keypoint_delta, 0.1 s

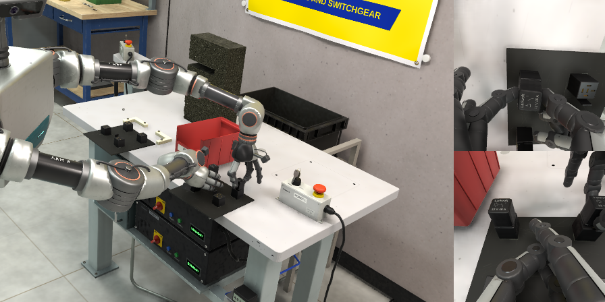R 48 880 1588, 54 53 65, 77 -2 -63, 0, tips 0 25 136, 23 9 155, 0 33 156, -23 8 155. L 144 860 1563, -4 100 -8, -70 -9 -71, 21, tips 0 21 145, 23 -78 145, 0 -18 147, -23 -78 145. Base. Camera 921, 5 43 90, 99 -12 0

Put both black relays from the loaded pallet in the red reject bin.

R501514500498504500498504499t500508493i500499500m500486499r500499500 L484495483538506537518495517t500471485i500500500m500542473r500500500 B500500500
